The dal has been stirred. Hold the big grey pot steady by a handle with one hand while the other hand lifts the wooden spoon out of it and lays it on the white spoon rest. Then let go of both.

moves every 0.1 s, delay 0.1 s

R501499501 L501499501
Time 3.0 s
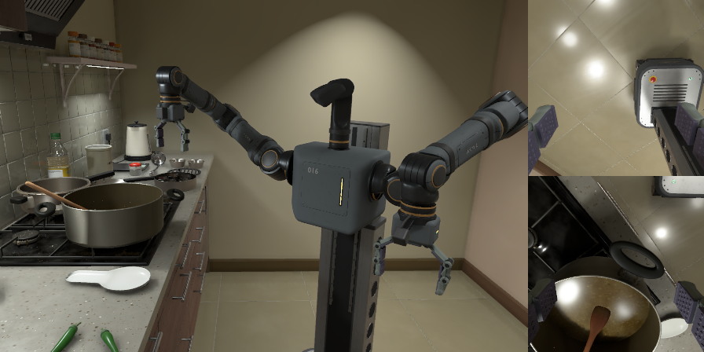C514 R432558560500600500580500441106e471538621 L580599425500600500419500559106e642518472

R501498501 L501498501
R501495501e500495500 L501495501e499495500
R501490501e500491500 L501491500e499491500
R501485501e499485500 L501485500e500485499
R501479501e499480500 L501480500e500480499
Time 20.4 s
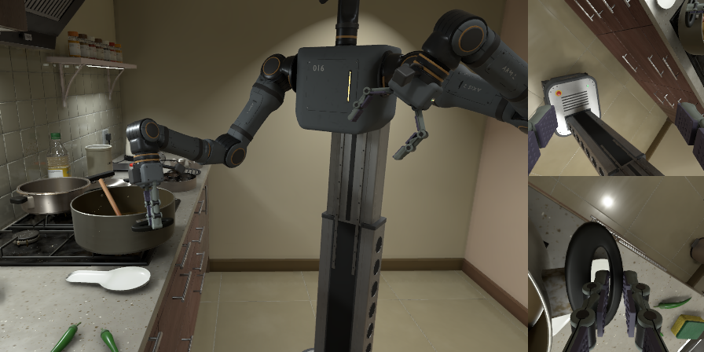C514 R438591480516595473558469425013e479558557 L559529436450583524437446556106e654515456

R501499501500500500500
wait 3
R501499501500500500510 L494499504502500503460
R500497502499499500506 L486499505504501506460
R499484504497497500500 L476500507506502509460
R496471509497496500500 L469500507507503510500
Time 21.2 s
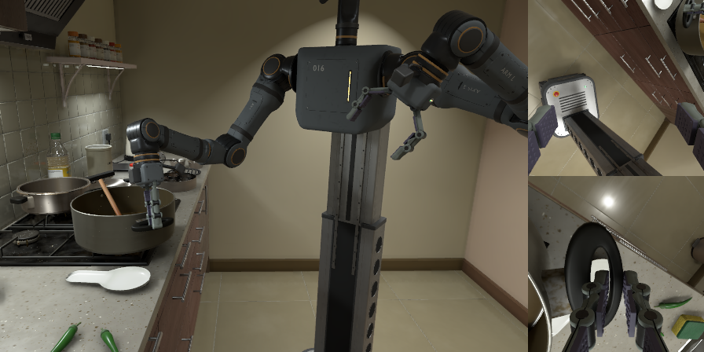C514 R438590480516595472559468426020e479558557 L557528437448581526439443555103e649522455

R490462516497494503500 L463499509509503511460
R486462521499491507500 L459498511510504512460
R483468525500487512500 L456498512510504512472
R482473527501484516500 L454498512511505512500
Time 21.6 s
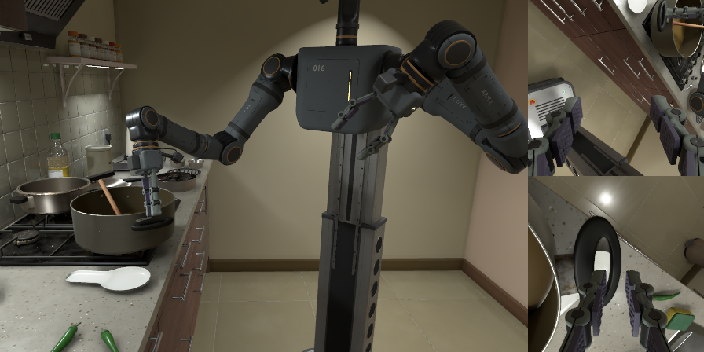C514 R435580484514595471565469430019e474555562 L546529438440572535448432551053e632539454

R482477527502482518500 L452498511511505512500
R482479527503482518500 L450497511511505511500
R482479527504482518500 L448497512511505511500
R482479527504482518500 L448496513511505510500
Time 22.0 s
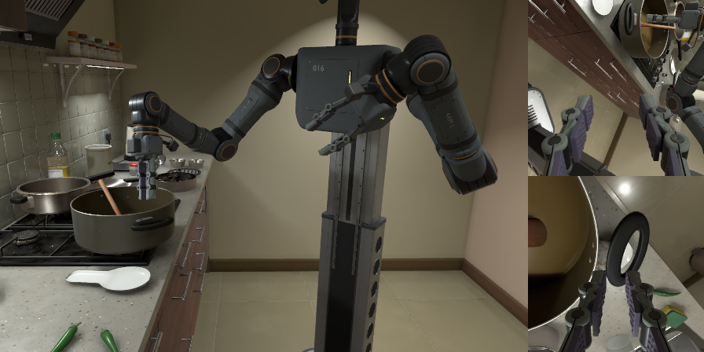C514 R430573492502597474581483443019e470553568 L531528441434559546460420545046e611550457

R482479528505481518500 L448496513511505509500
R482478527506481518500 L449495513511505509500
R482477527507482518500 L449495513510505508500
R483477526508482518500 L450495512510505508500
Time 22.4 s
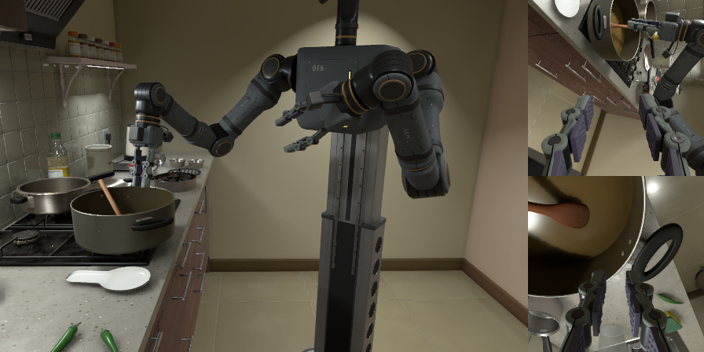C514 R424567500488597478592502460019e467551575 L515527445432547556470412537046e591553462

R484476525508482518500 L450496512509505507500
R484475524509482518500 L450496512509505506500
R485474523509482518500 L450496512509505506500
R486473522510483517500 L450496512508505505500
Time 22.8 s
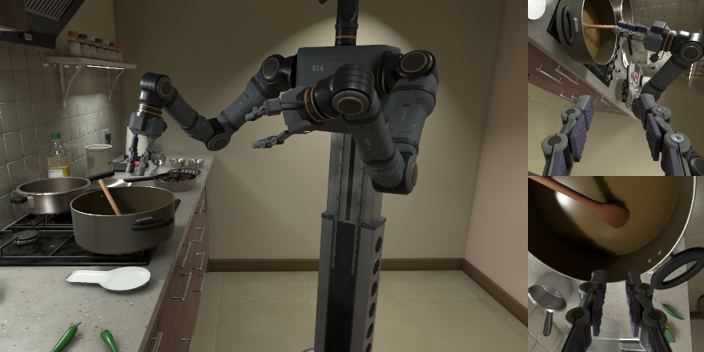C514 R418560507473595482595523479019e463546582 L499526448433536565479407529046e576550467

R487472521511483517500 L451495513508505505500
R488471520512483517500 L451495513508505505500
R488471520512483517500 L452496514508506505500
R489470519513483517500 L452496514507506505500
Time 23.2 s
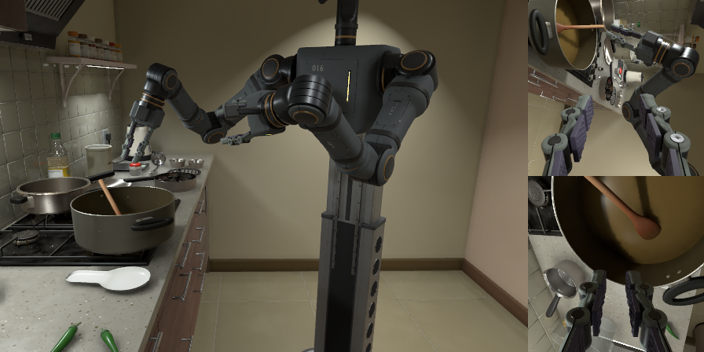C514 R414552514460590486591541499019e460541588 L484525452435526572485403522046e565545469

R490469519514484516500 L453496514507505504500
R491468518514484516500 L454496515506504504500
R491467517515485516500 L457496514506503504500
R492466517516485516500 L459496514506503504500
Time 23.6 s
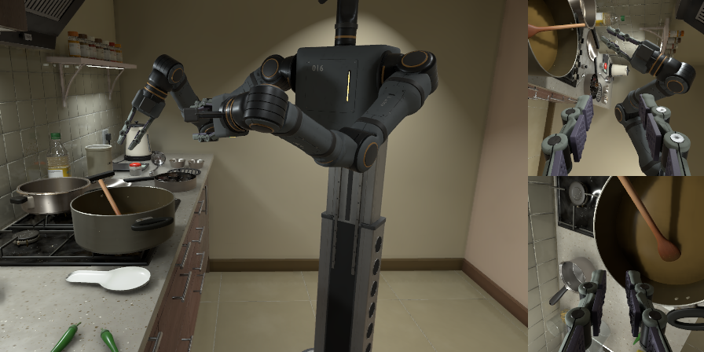C514 R410543519447584490581554521019e457535593 L468524457440517578491402515046e556536469

R493465516517486515500 L462496514506502504500
R494464516517487515500 L465496513506501503500
R495463516517487515500 L468496513506500503500
R495462516518488515500 L471496512505499503500
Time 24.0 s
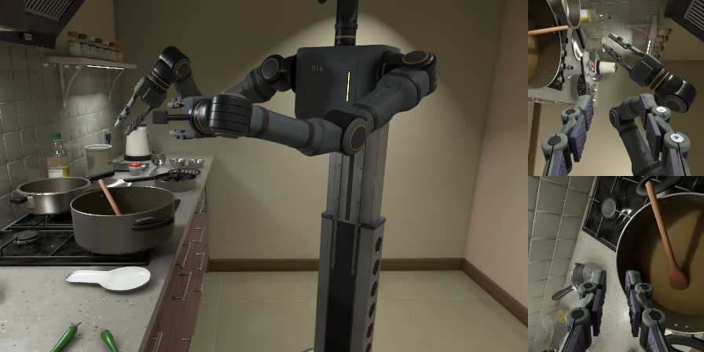C514 R407533523435576495567561542019e455531595 L456523462442510581495400508046e550526469

R496461515519488515500 L476496511504498502500
R497461515519489514500 L482497509503497502500
R498464513518490513500
R499468511516492511500 L497499502
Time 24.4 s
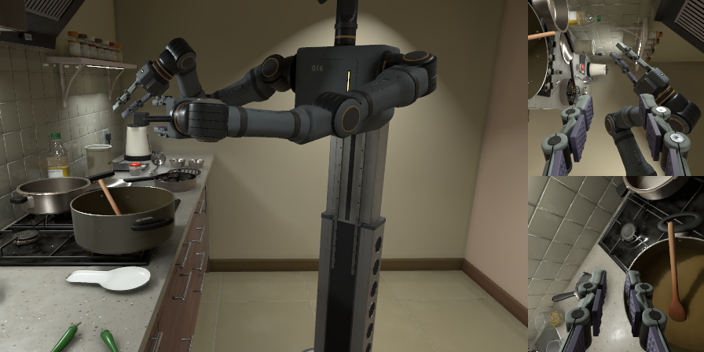C514 R405522528424565500551560562019e454527596 L448522465441505581497400504046e547518468

R500477508511494508500
hold
hold
hold
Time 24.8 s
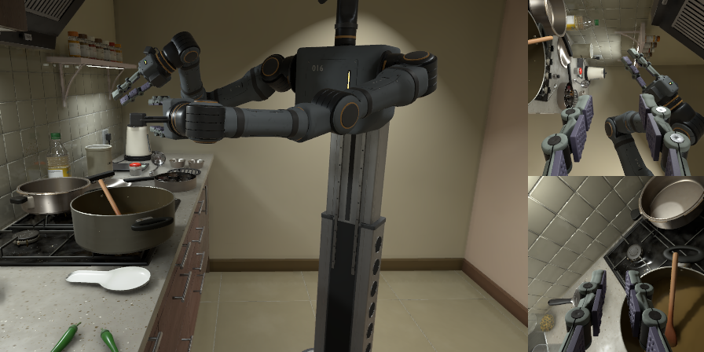C514 R405515529419559502542556572019e453526596 L447522465440504580498400503046e547518468

hold
hold
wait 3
R502499501
hold
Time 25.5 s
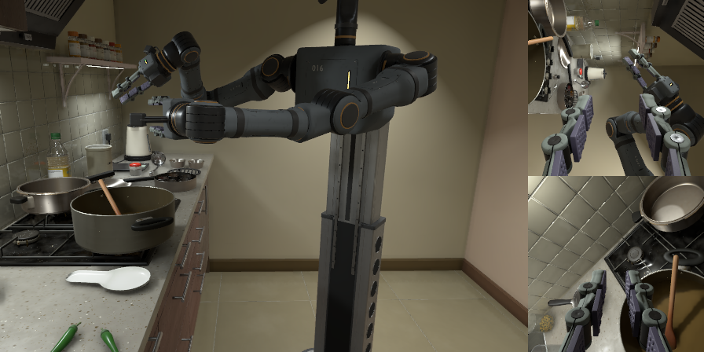C514 R405515530419559502542556572019e453526596 L447522465440504580498400503046e547518468

hold
hold
hold
R502501501 L504500501
R502505501e501511496 L503504501e499500498
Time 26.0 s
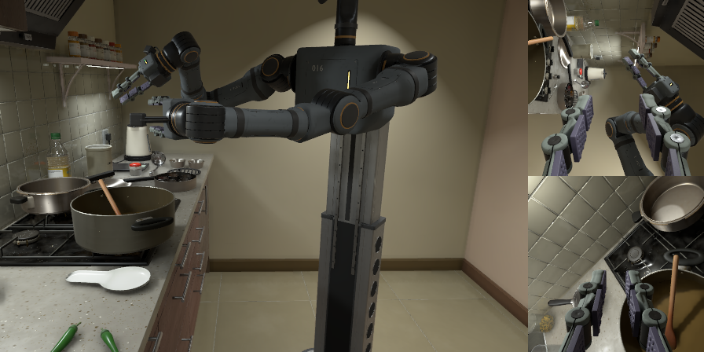C514 R405515530419559502542556572019e453526596 L447522465440504580498400503046e547518468

R502510501e501516496 L503510501e499506498
R502516501e501523496 L503516502e499513499
R502521501e501526497 L503521502e499519499
R502527501e501528500 L503527502e500522499
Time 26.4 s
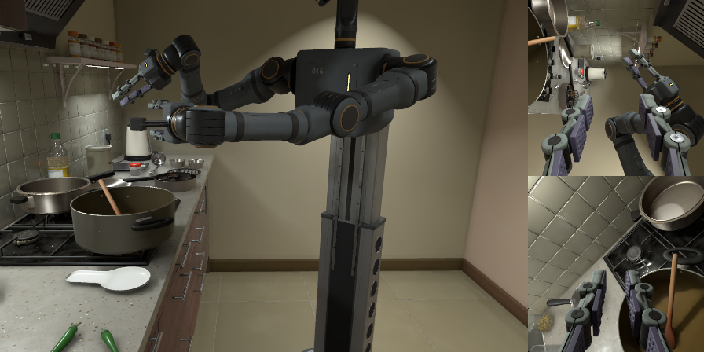C514 R405518529419559502542556572019e453531596 L447526465440504580498400503046e546521468

R502533502e501529503 L504532502e500524498
R502535502e501530504 L504534501e500525498
R502533502e501532501 L504532501e500527498
R502531501e501533500 L504531501e500527499
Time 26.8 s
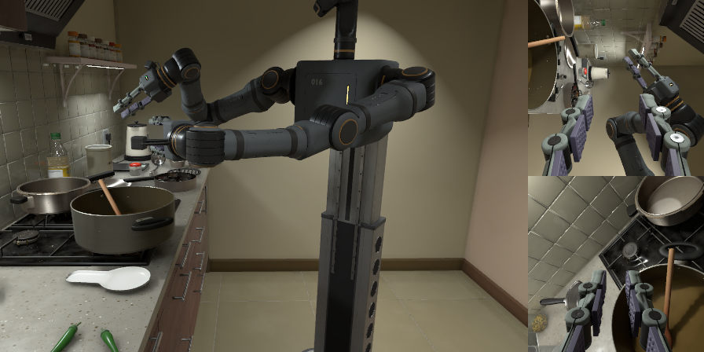C514 R405528530419559502542555572019e454539597 L447536465440504580498400503046e546530468

R502528501e500532498 L503528502e500526499
R502528501e501532498 L504528502e499526499
R502527502e500531498 L503527502e499525499
R502528502e500532498 L504528502e500527499
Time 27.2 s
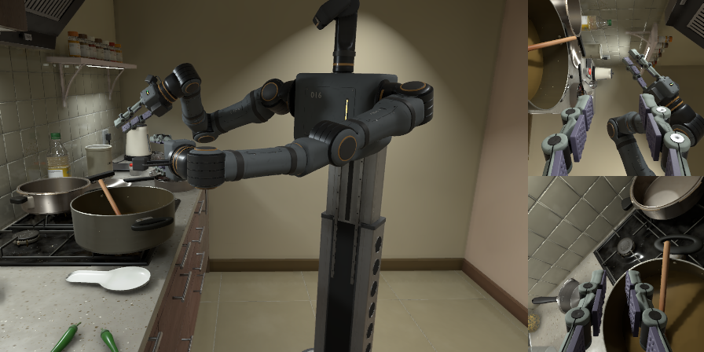C514 R405538529419559502542556572019e454548597 L447545465440504580498400503046e547539468

R502529502e500532499 L503529502e499526499
R501529501e500534498 L504528501e500528499
R501530501e501533498 L503529501e500527499
R501529501e501534497 L504528501e500528499
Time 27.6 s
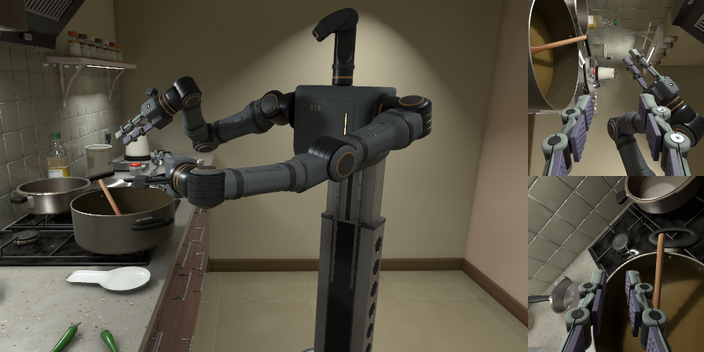C514 R405547530419559502542556572019e454557597 L447554465440504580498400503046e546548468

R502529501e501532499 L503529502e500527499
R502528502e501532498 L504528502e500526499
R502527502e500531498 L503527502e500526499
R502528502e500533498 L503528502e500527499
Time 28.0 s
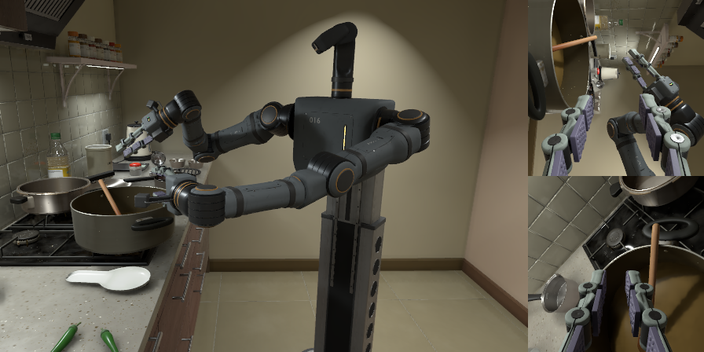C514 R405556529419559502542556572019e454566597 L447563465440504580498400503046e546557468

R502530501e500534498 L503530501e500528499
R502530501e501535498 L503530501e500529499
R502531501e501534498 L504530501e500529499
R502529501e501533498 L504528501e500528499
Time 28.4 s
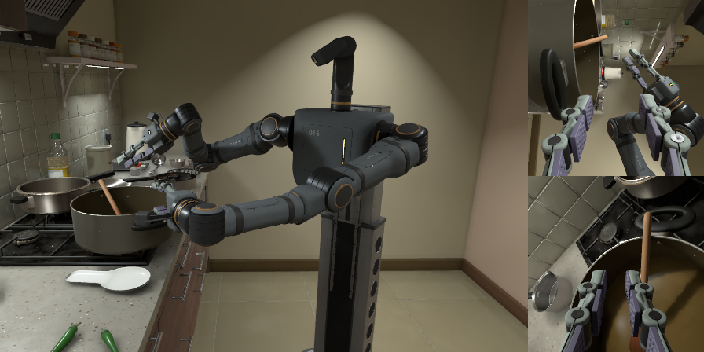C514 R405565530419559502542556572019e454576597 L447573465440504580498400503046e546566468

R502528501e501532499 L504528502e500527499
R501527501e500531499 L503527502e500525499
R501527502e500531498 L503527502e499526499
R501528502e500533498 L503528502e499527499
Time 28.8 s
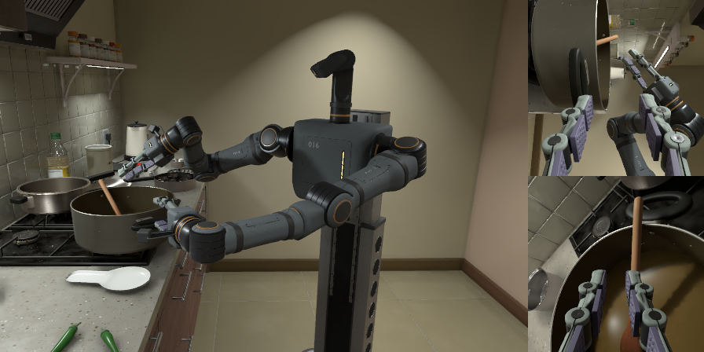C514 R405574529419559502542556572019e454585597 L447582465440504580498400503046e546575468

R502527502e500534496 L503526501e500529500
R502523501e500535493 L503523501e500530500
R502518501e500530493 L503518501e500524500
R502512501e500521495 L503512502e500516500
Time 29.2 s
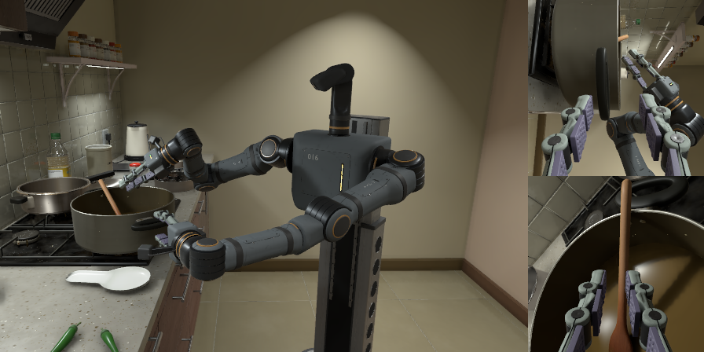C514 R405582530419559502542556572019e453594596 L447590465440504580498400503046e546585468

R501507501 L503507502
hold
hold
R502500501
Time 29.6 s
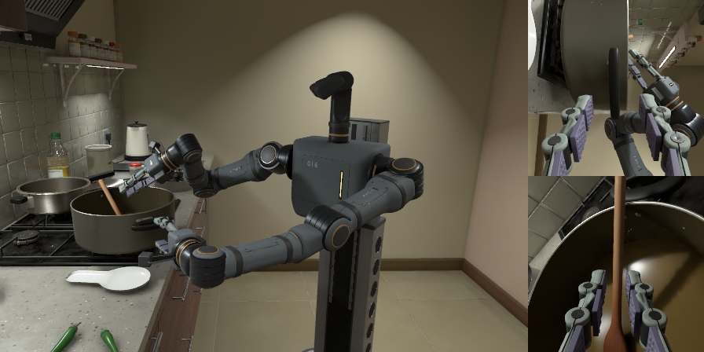C514 R405585530419559502542556572019e453596596 L447592465440504580498400503046e546587468

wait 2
R501501501500500500513 L502499502
R496510498 L497500510
R490519495 L491501518500501499500
R487525492 L486501524
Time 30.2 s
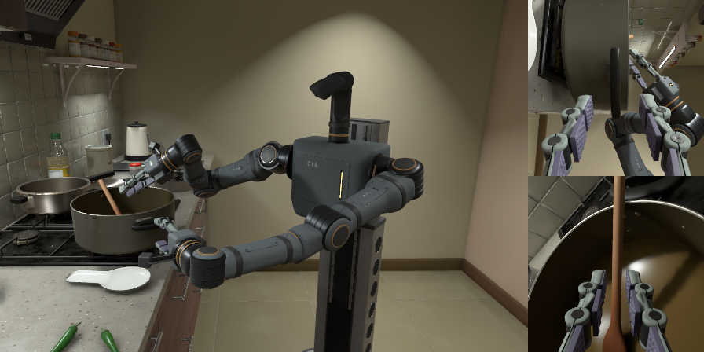C514 R404586529419559502542556572025e454598595 L446592466440504580498400503046e546587469

R486525492500500499500 L485501524
R489521492 L488500522e491476504
R492517494 L491500518e494477505
R494513494 L495499514e496485504
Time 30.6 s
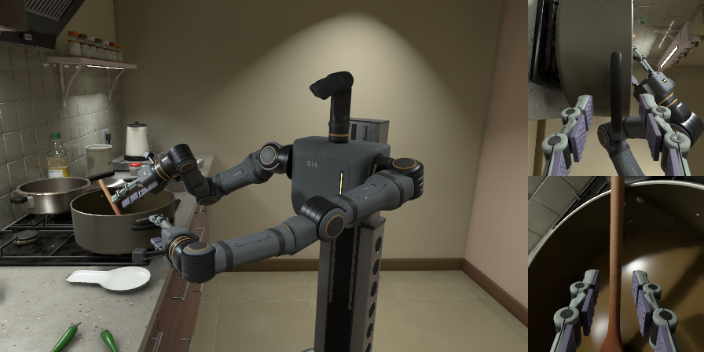C514 R400594527420560502543555572032e457605592 L441593473441504581497400503046e543579470

R495511496 L497499511e498496505
R497507497
hold
hold
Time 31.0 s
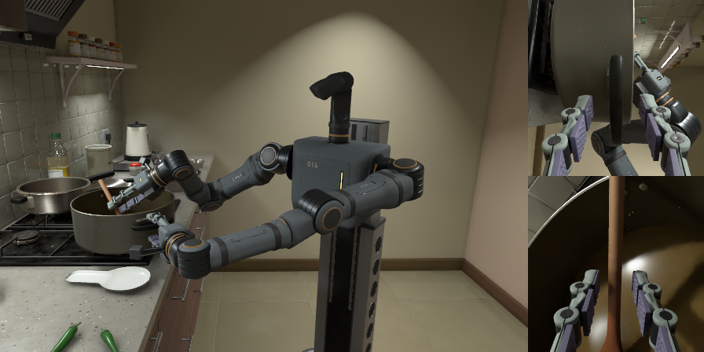C514 R398597525420560502543555572032e458608590 L439593476441505581497400503046e542578471

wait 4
R501499501
hold
hold
R501498501500500501468 L504499502500500501460
L504499502500500501460
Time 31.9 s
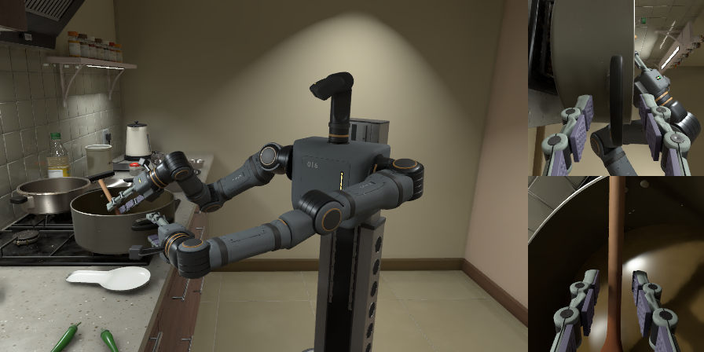C514 R398597525420559502543555572032e458608590 L439593476441505581497400503046e542578471

L504499502500500500460
R501499501500500500500
L503498502499500500460
hold
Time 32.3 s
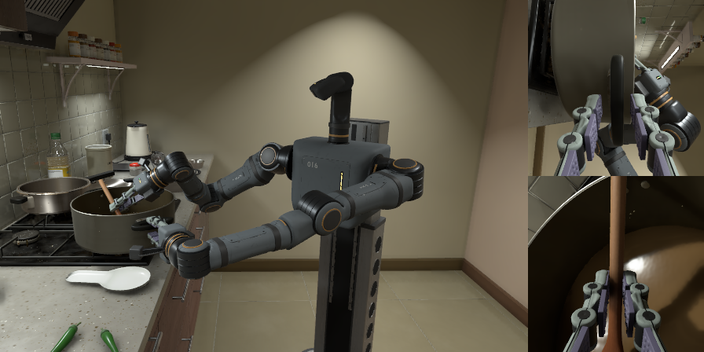C514 R398597525419559502542555572011e458608590 L439594476441505581497400503015e542579471

hold
hold
hold
hold
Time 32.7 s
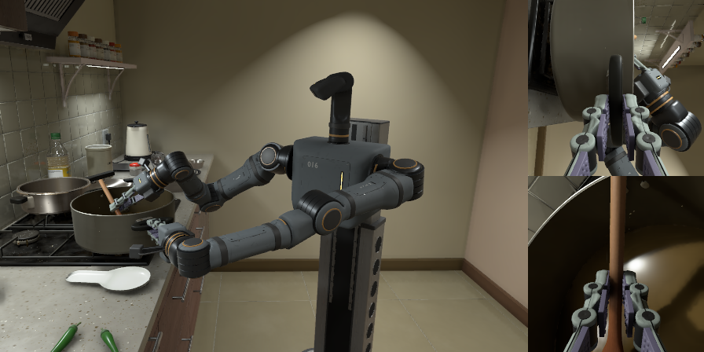C514 R398597525419559502543555572011e458608590 L439593476441505581497400504012e542578472

R499492497500497501500
R496484493499494501500
R488472488499490498500
R479463485498488492500
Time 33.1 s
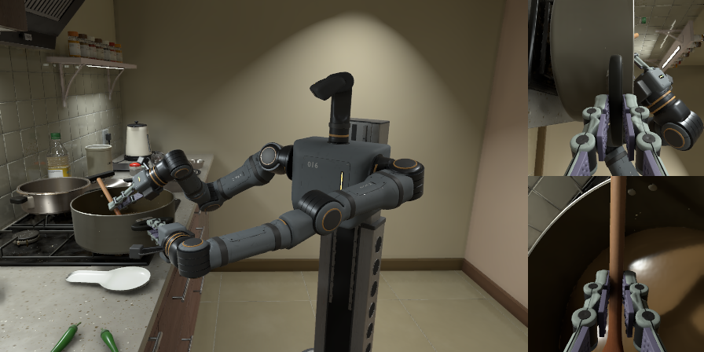C514 R396594523419559499539555573011e457606590 L439593476441505581497400504012e542578472

R471457484498486487500
R465455486497485483500
R463456487495484481500
R463458489493484481500
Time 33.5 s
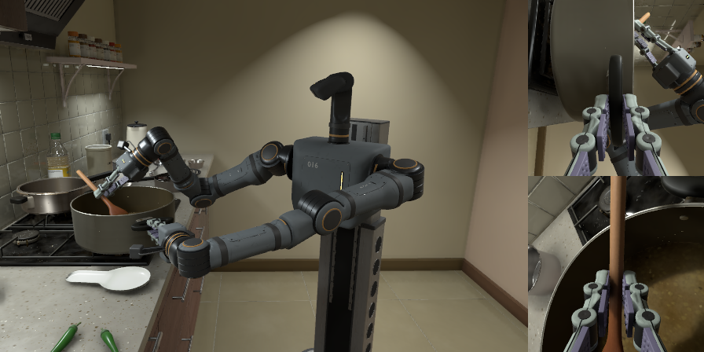C514 R386582519431571486537551578011e450599578 L439593476441505581497400504012e542578472

R466462488491484481500
R468466487490484482500
R473473483491485483500
R478480476492486483500
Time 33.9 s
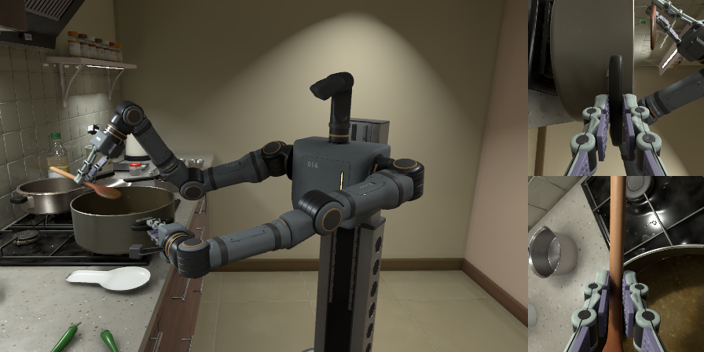C514 R376571515451582469535550579011e446586565 L439593476441505581497400504012e542578471

R489491463496487485500
R500501449501488486500
R512511439508490490500
R521518434513492494500
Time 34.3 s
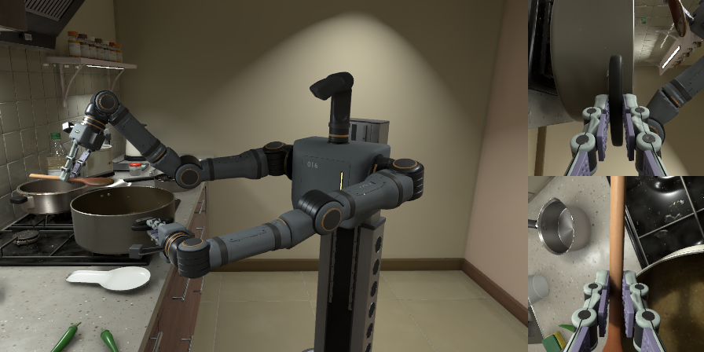C514 R373570503470588463532546583011e447572550 L439593476441505581497400504012e542578471

R527524434517493498500
R531530437519494501500
R532537443521495502500
R533544449521495503500
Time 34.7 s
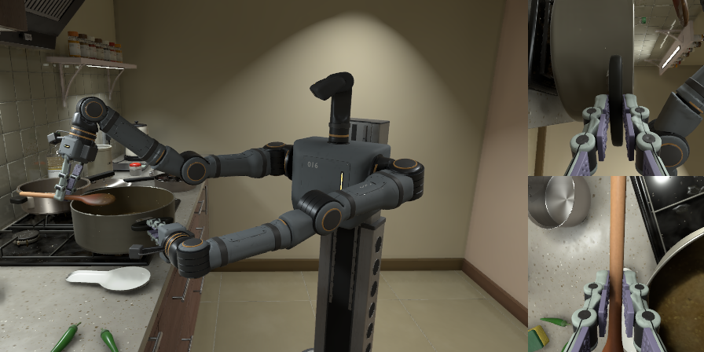C514 R381579483473594478527530592011e454568534 L439593476441505581497400504012e542578472

R532552459522495502500
R530558468522494502500
R527562480521493500500
R524561489520493498500
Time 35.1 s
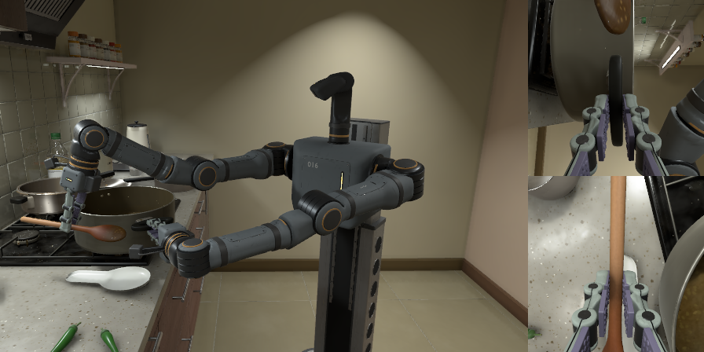C514 R389596472472596498521508597011e462570524 L439593476441505581497400504012e542578472

R521553497516493496500
R517544501512494496500
R514532502508495496500
R511524502505496497500
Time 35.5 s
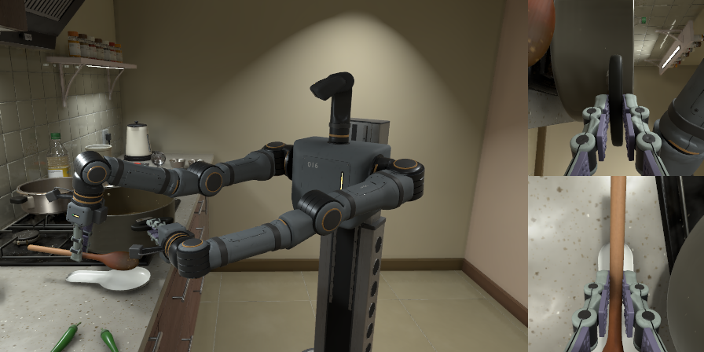C514 R394611471475596511515493599011e465573521 L439593476441505581497400504012e542578472

R508514502503497497500
hold
R504502502
hold
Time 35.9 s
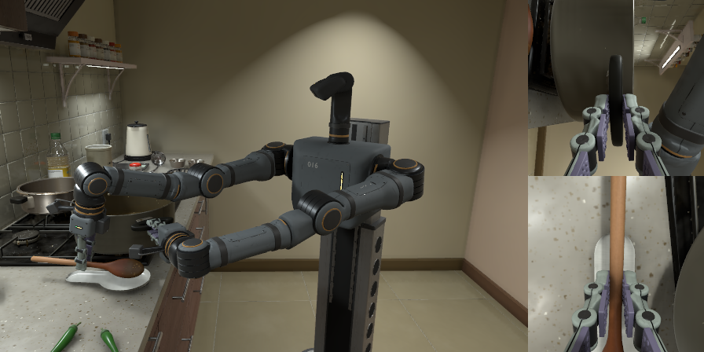C514 R396614471477597513512489599011e465573521 L439593476441505581497400504012e542578472

hold
hold
hold
hold
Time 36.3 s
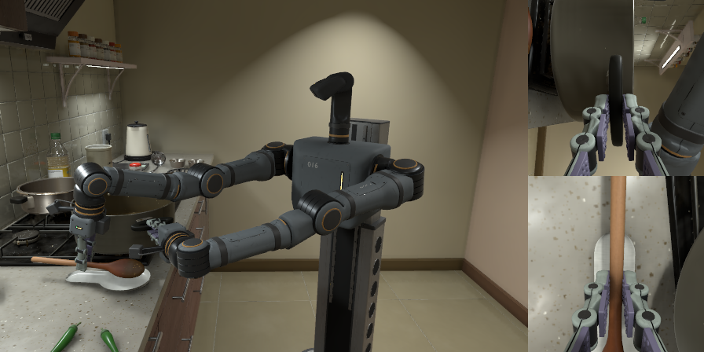C514 R396615471477597513512490599011e465573521 L439593476441505581497400504012e542578472

R503499503
R504499503
hold
hold
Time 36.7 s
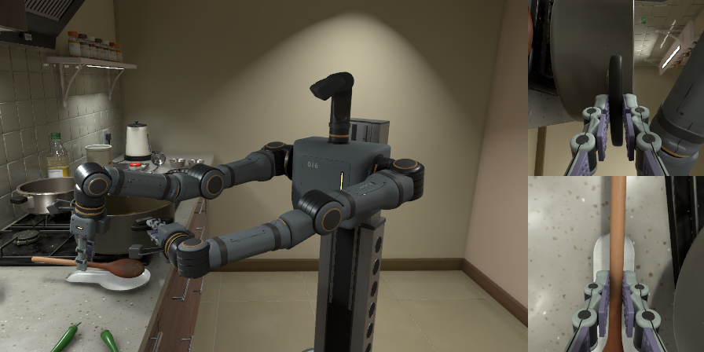C514 R396615471477597513512490599011e465574521 L439593476441505581497400504012e542578472

hold
hold
R501503502501500500500
R500508502
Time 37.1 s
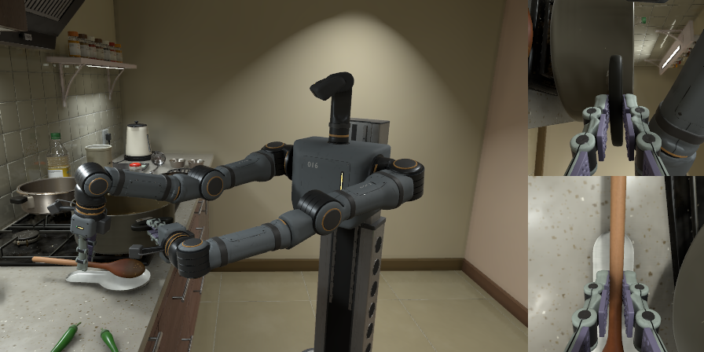C514 R396615471477597513512489599011e465574521 L439593476441505581497400504012e542578472

R499511502502500500500
R500511502
R501510502
R502508502
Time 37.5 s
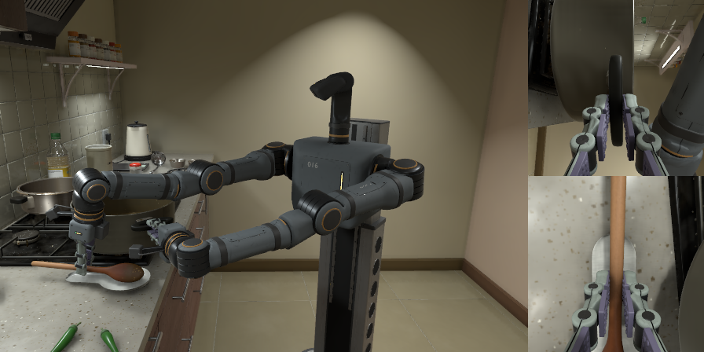C514 R395619471478596515512488598011e465570521 L439593476441505581497400504012e542578472

hold
hold
R503500503500500501500
hold
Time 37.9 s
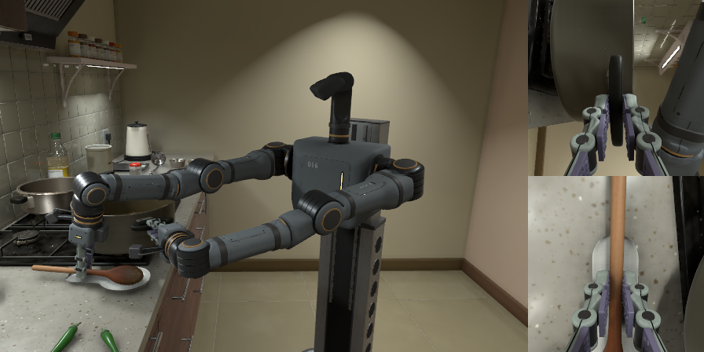C514 R395620471478596515512488599011e465570521 L439593476441505581497400504012e542578472

hold
hold
hold
R503500502500500500517 L504499502500500500533
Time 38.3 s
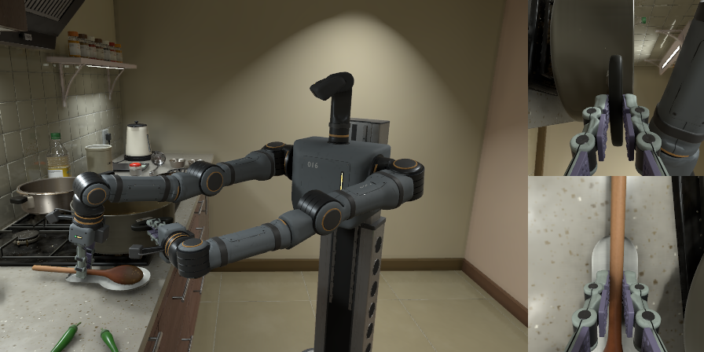C514 R395620471477596515512488598011e465571521 L439593476441505581497400504012e542578472

hold
R503499502
hold
hold
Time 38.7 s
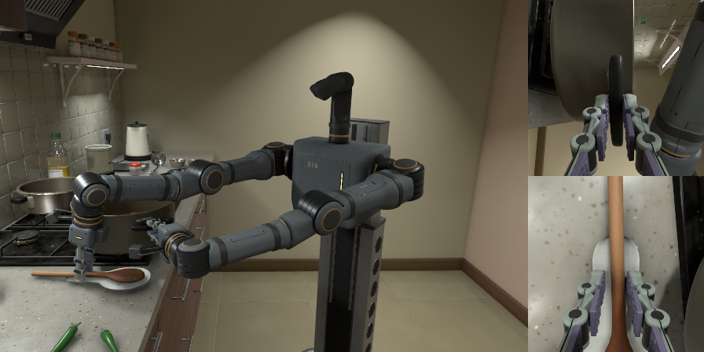C514 R395620471478596515512488598027e465570521 L439593476441505581498400504012e542578472

hold
hold
hold
hold
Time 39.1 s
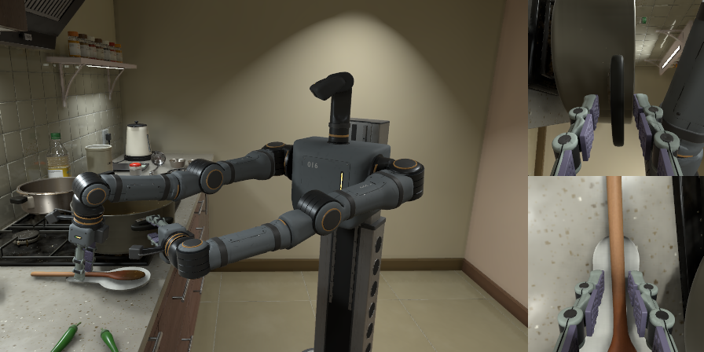C514 R395620471478596515512488598027e465570521 L439594476441505581497400504045e542578472

hold
L505498500
R504496503 L508497495e504508499
R504492503 L515497488
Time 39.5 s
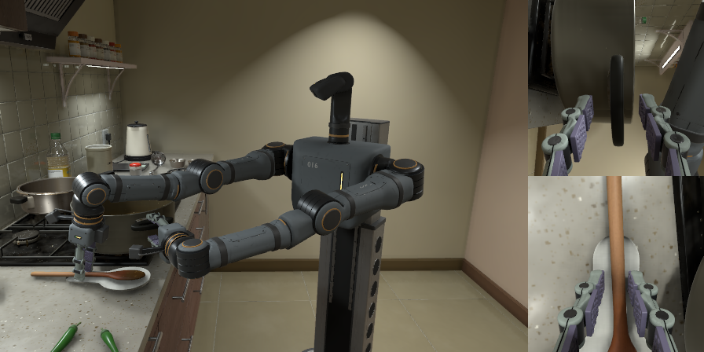C514 R395620471478596515512488598027e465570521 L439593475441505581497400504045e542578471

R504487503 L526497477
R504483503499500501500 L538496467
R505477502498501502500 L549496462
R506474503497502502500 L555495462
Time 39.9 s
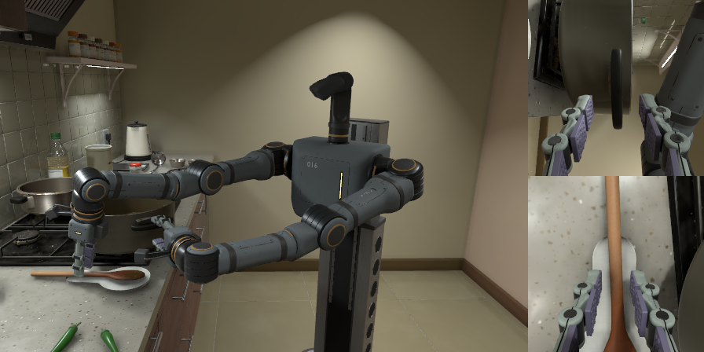C514 R395616471477596514512488599028e465572521 L447593467441505580497400504045e547591470

R505475503497502502500 L554496468
R505480503 L548496475
L534497485
R503493502
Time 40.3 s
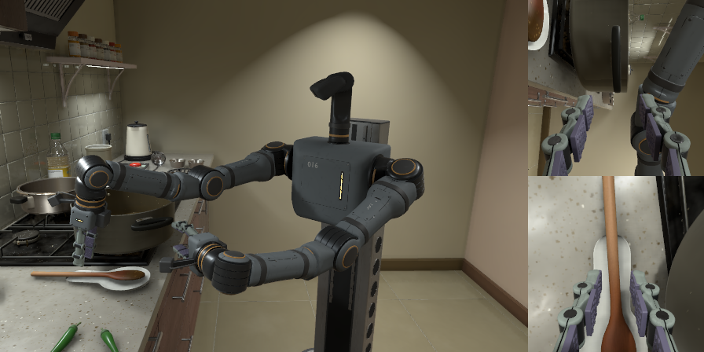C514 R396609471476596512514491599028e465575521 L461592458440505580497400505045e554602468

hold
hold
hold
hold
